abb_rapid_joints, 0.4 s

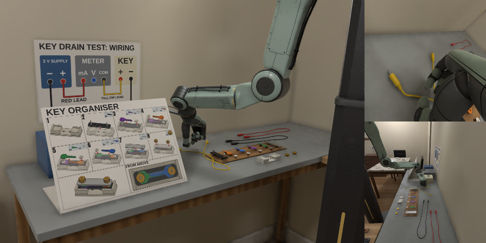R joints 4 3 80 -39 -82 91, 491 -160 832, 0 -3 -100, 0 -100 3, 9, tips 22 36 129, 23 77 131, 8 52 89, -13 48 79. Torso joints 828. Base. Camera -134 1056 1265, 47 -85 -23, -87 -49 3
MoveAbsJ [4.4,3.0,79.9,-39.0,-81.7,91.4], vmax, fine, tool0;
g_MoveTo 9.0;
Set_thumb [22.4,36.3,128.6];
Set_index [23.5,76.5,130.8];
Set_middle [7.8,52.3,89.2];
Set_ring [-13.4,48.2,79.4];
Set_torso [827.5];
Set_base [0.0,0.0,0.0];

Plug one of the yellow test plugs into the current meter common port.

MoveAbsJ [3.9,11.8,67.9,-38.7,-87.0,103.0], vmax, fine, tool0;
g_MoveTo 9.1;
Set_thumb [22.4,35.7,128.6];
Set_index [23.4,76.2,130.8];
Set_middle [7.5,52.6,88.8];
Set_ring [-13.4,48.2,79.5];
